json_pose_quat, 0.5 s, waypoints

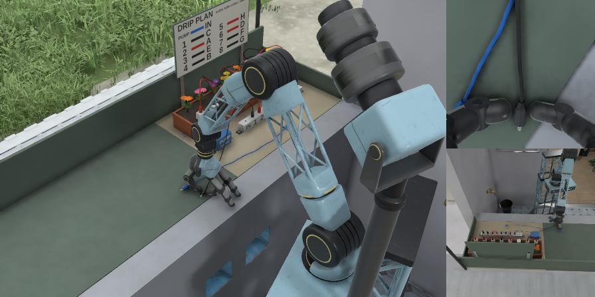R 597 -181 917, 0 10 -100, -100 -9 -1, 20, tips 0 -23 158, 30 125 157, 0 20 160, -30 124 157. Camera -88 957 2276, 36 -67 -65, -88 -47 0
{"arm": {"position": [0.597, -0.181, 0.917], "rotation": [0.036, -0.736, 0.675, 0.034], "gripper": 0.020, "thumb": [0.000, -0.023, 0.158], "index": [0.030, 0.125, 0.157], "middle": [0.000, 0.020, 0.160], "ring": [-0.030, 0.124, 0.157]}}

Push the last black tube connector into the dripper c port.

{"arm": {"position": [0.597, -0.182, 0.916], "gripper": 0.009, "thumb": [0.000, -0.016, 0.158], "index": [0.030, 0.124, 0.157], "middle": [0.000, 0.018, 0.159], "ring": [-0.030, 0.124, 0.158]}}
